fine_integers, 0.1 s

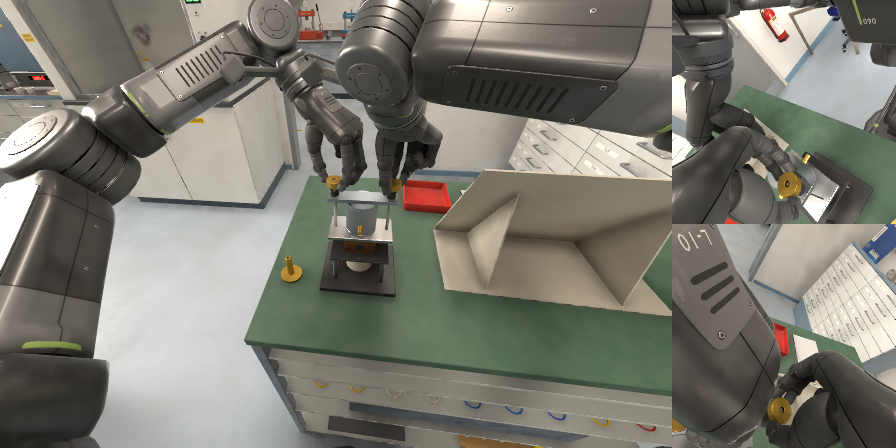R 491 52 238, 0 0 -100, 95 -31 0, 23, tips 15 27 125, 24 64 126, 6 66 126, -10 40 66, -21 39 59. L 474 150 238, 0 0 -100, 24 97 0, 24, tips 15 -27 124, 24 -66 126, 6 -66 126, -10 -40 66, -22 -39 59. Base. Head 18 37. Camera 117 28 464, 71 24 -66, 30 -95 -2
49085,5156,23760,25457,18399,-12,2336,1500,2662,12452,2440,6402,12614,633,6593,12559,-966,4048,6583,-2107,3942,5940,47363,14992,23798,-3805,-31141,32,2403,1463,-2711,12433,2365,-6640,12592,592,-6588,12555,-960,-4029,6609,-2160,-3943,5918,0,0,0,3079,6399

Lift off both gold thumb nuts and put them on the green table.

49091,5180,23739,25455,18401,-22,836,1500,3062,12352,2340,6102,12514,633,6393,12459,-968,4048,6583,-2123,3945,5895,47376,15048,23779,-3804,-31139,27,903,1563,-3111,12333,2365,-6340,12492,592,-6388,12455,-961,-4032,6623,-2140,-3940,5890,2,-2,1,3075,6396
